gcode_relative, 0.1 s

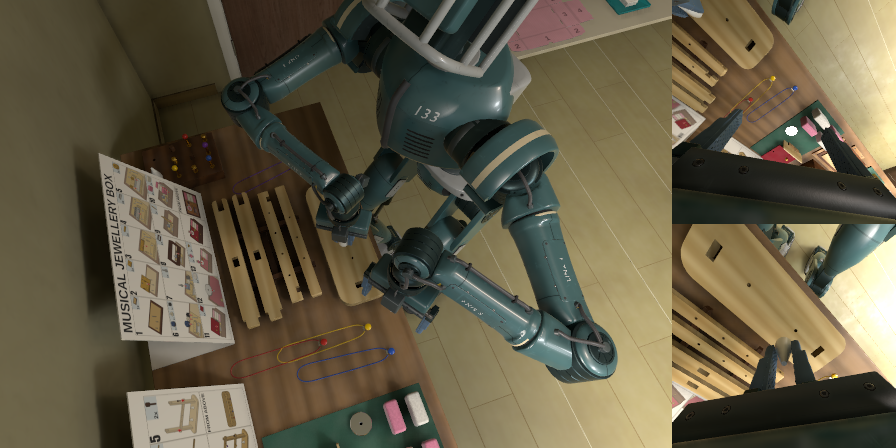R 303 65 115, -1 -1 -100, -68 73 0, 21. L 335 283 244, 13 5 -99, -35 94 0, 110. Base. Camera 547 435 1097, -23 -38 -90, -84 54 -2

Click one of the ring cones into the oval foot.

T1 G91 G1 X-1.8 Y3.7 Z-8.1 A-0.1 B-0.1 C0.4 S0.0
